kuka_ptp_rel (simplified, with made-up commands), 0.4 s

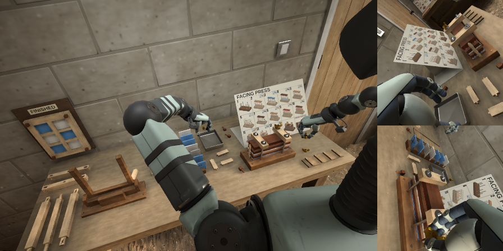R joints 130 54 41 106 31 -17 -85, 511 -228 191, 1 -1 -100, 62 78 0, 8, tips 12 26 104, 20 46 106, 5 47 105, -8 36 47. L joints 131 33 25 85 7 -35 -75, 581 208 220, 1 0 -100, -54 84 0, 41, tips 13 -12 105, 20 -66 105, 5 -66 105, -8 -34 55. Torso joints 749. Base. Camera -93 236 779, 79 4 -61, -4 -99 -12

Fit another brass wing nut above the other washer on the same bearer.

R: PTP_REL {A1 -6.77, A2 -10.97, A3 5.41, A4 -10.59, A5 -2.14, A6 -3.39, A7 2.97}
R: GRIP(0.0)
R: SET_thumb({thumb_x -0.2, thumb_y -1.9, thumb_z 0.0})
R: SET_index({index_x 0.9, index_y 1.7, index_z 0.1})
R: SET_middle({middle_x 0.2, middle_y 1.0, middle_z 0.2})
L: PTP_REL {A1 0.32, A2 0.08, A3 -0.05, A4 0.46, A5 0.09, A6 0.24, A7 0.01}
L: GRIP(41.4)
